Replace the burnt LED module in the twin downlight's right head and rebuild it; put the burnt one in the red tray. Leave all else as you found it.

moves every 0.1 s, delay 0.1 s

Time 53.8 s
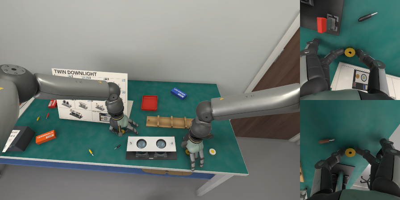C548 R549676320500600500535500406032t500475645i523581644m500525647r477580644e606558306 L464676350500600500402500483031t500525645i523419643m500476647r477411640e415559315 E500548

Ri500516490r500516490 Li500486491
Ri500512492r500512491 Li500488491r500490492
Ri500507494 Li500492494
Rr500504496 Li500495496r500493494
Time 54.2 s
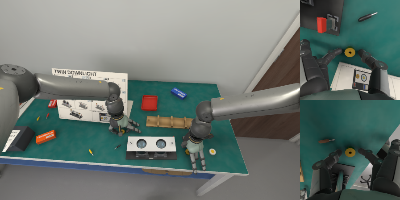C548 R549676320500600500535500406041t500470645i523600632m500529647r477599632e606558306 L464676350500600500402500483041t500531645i523402633m500471647r477404635e415559315 E500548

Ri500503497r500503498 L499498499r500496497
R499495499i500502498 L499495499i500499499r500496496
R499489499 L500489499
R499481499 L500480499
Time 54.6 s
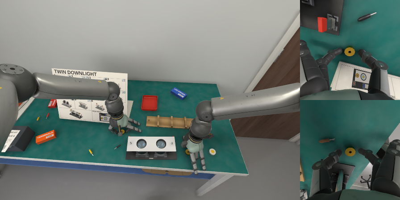C548 R549675320500600500535500406042t500469645i523598633m500529647r477603629e606558306 L463675350500600500402500483041t500531645i523398630m500471647r477399631e415559315 E500548

R500474499e504482499 L500472499
R500466499500503500500i500503498 L501464498500503500500
R500461499500509500500 L502456497500509500500
R501460499500517500500i500504496 L506454495500519500500
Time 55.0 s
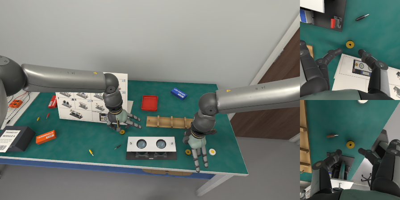C548 R549663320500600500531500405042t500469645i523599633m500529647r477602629e608551305 L464662350500600500401500486042t500531645i523398629m500471647r477398629e412552314 E500548

R503463499500526500500i500504497 L513459491500528500500e506470500
R505468498500532500500 L520468486499533500500e511471501
R510471498500533500500e510486490 L525478482499535500500
R512477499499528500500e510488490 L528487480500535500500
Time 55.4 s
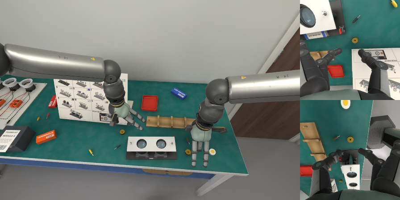C548 R551648320500600500492501400042t500469645i523602629m500529647r477602629e613543302 L470646346500600500404500528042t500531645i523398629m500471647r477398629e412539313 E500548

R513485499499520500500 L529493479500535500500
R510493498500512500500 L529497479500535500500
L530499479500535500500
R500499499500501500500 L530500479500535500500
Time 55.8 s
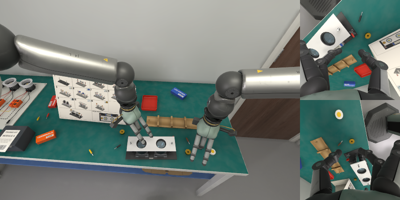C548 R556642320500600500467500406042t500469645i523602629m500529647r477602629e618540297 L481643338500600500427500568042t500531645i523398629m500471647r477398629e421533315 E500548

L530500478499535500500e529493504
L530499478500534499500e530494503
L530499478500531499500e529495502
L527499481500526500500
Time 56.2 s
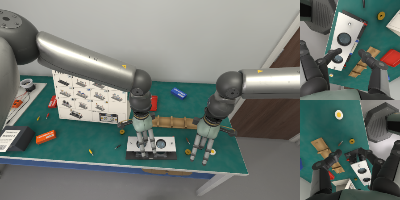C548 R556643320500600500466500406042t500469645i523602629m500529647r477602629e618540297 L496644328500600500476500597042t500531645i523398629m500471647r477398629e433531317 E500548

L519499486500518500500
L511499491500510499500
hold
hold
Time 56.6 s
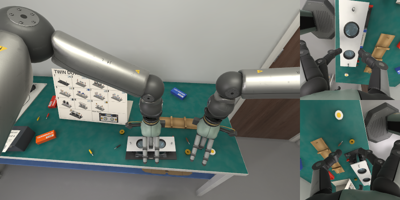C548 R556643320500600500466500406042t500469645i523602629m500529647r477602629e618540297 L503644323500600500500500600042t500531645i523398629m500471647r477398629e441530317 E500548

hold
L499499499500500500500
Lt500502501i500501501m500497501r500501501
Lt500513503i500508506m500487503r500507506
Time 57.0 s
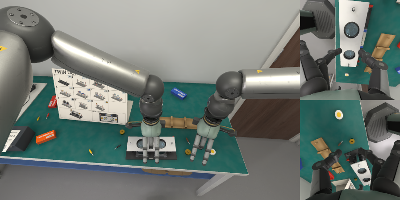C548 R556643320500600500466500406042t500469645i523602629m500529647r477602629e618540297 L503644323500600500500500600042t500531645i523398629m500471647r477398629e441530317 E500548

Lt500525504i500518513m500476503r500518513
Lt500535501i500524515m500464500r500524515
Lt500532498i500521511m500467497r500521512
Li500513506r500513506
